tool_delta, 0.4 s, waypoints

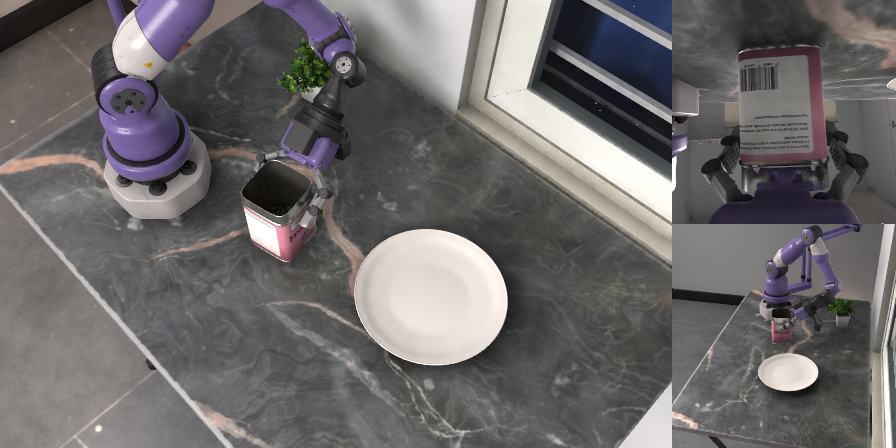R -100 783 533, -48 55 -69, 82 0 -58, 82. Camera 853, -2 84 55, 100 3 0

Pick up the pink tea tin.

R501500500500500500481
